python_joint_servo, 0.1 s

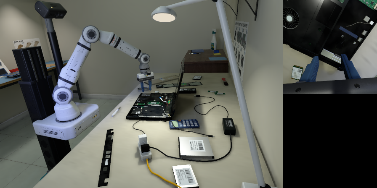R joints -43 29 97 0 54 89, 465 371 62, 0 0 -100, -72 -69 0, 46. Torso joints 325. Base. Camera 962 -798 505, -39 85 -35, 92 39 -9
arm.servo_j([-0.742, 0.511, 1.696, -0.002, 0.934, 1.552])
arm.gripper.move(0.046)
torso.move(0.325)
base.move(0.000, 0.000, 0.000)

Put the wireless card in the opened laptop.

arm.servo_j([-0.759, 0.532, 1.649, -0.002, 0.961, 1.245])
